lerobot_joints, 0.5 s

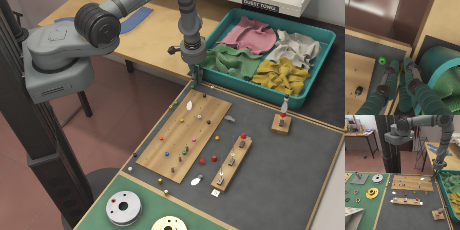R joints 19 -39 71 103 54 3 -45, 547 87 820, 6 6 -100, -19 98 4, 12. Torso joints 905. Base. Camera 185 -996 1908, 14 64 -75, 95 -31 -9
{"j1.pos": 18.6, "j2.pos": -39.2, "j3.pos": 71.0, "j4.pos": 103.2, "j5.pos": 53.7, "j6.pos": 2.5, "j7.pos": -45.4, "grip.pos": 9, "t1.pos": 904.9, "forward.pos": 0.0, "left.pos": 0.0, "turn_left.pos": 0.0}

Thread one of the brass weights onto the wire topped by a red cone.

{"j1.pos": 10.5, "j2.pos": -11.2, "j3.pos": 58.5, "j4.pos": 114.8, "j5.pos": 32.5, "j6.pos": 5.1, "j7.pos": -45.4, "grip.pos": 5, "t1.pos": 905.0, "forward.pos": 0.0, "left.pos": 0.0, "turn_left.pos": 0.0}
